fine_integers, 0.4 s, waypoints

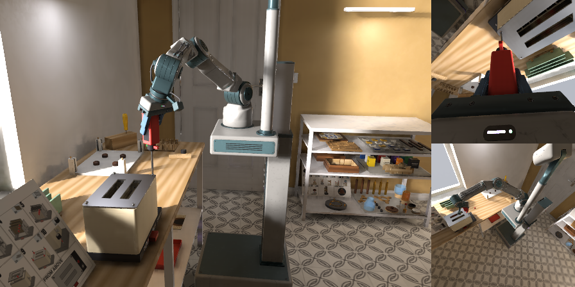R 326 586 344, 37 -21 -91, 51 86 0, 42. Base. Camera -5 1640 623, 10 -95 -29, -99 -11 1
32562,58601,34408,7162,26190,-1568,4184,0,0,0

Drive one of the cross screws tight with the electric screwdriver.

32633,58685,33804,7152,26165,-1585,3200,1,0,-3
